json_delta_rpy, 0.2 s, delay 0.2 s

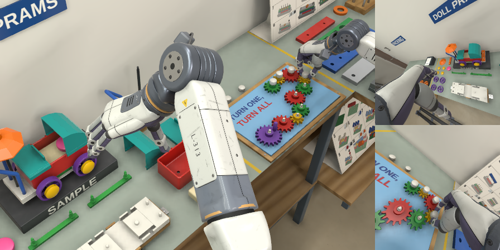R 199 -665 51, 1 0 -100, 76 -65 0, 10, tips 15 29 124, 16 64 126, 6 45 63, -10 43 56, -22 42 51. L 625 -2 420, 0 0 -100, -100 0 0, 96, tips 15 12 123, 21 -106 124, 4 -106 125, -13 -107 122, -28 -104 102. Base. Camera 484 548 1074, 5 -68 -73, -100 -9 1

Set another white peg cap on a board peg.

{"right": {"position": {"x": -9.8, "y": -12.6, "z": 4.9}, "grip": 0.19, "thumb": {"thumb_x": 0.0, "thumb_y": 1.7, "thumb_z": 0.0}, "middle": {"middle_x": 0.0, "middle_y": -2.0, "middle_z": 6.5}, "ring": {"ring_x": 0.0, "ring_y": -0.3, "ring_z": 3.4}, "little": {"little_x": -0.1, "little_y": -0.3, "little_z": 3.2}}}
